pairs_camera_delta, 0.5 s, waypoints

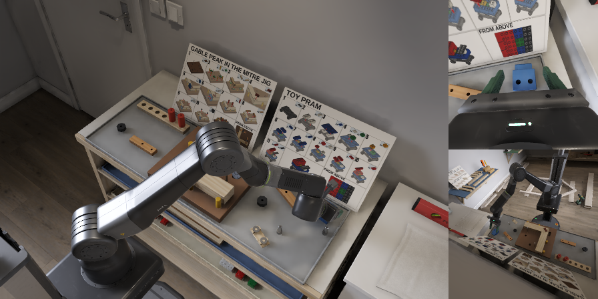R 352 187 1369, 50 8 86, 71 53 -46, 84. Base. Camera 1226, 0 -66 -75

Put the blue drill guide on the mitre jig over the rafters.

position x=-1 y=+31 z=+34 rotation rx=+0.0 ry=+0.3 rz=+0.4 | base forward=+0 left=+0 turn_left=+0.0
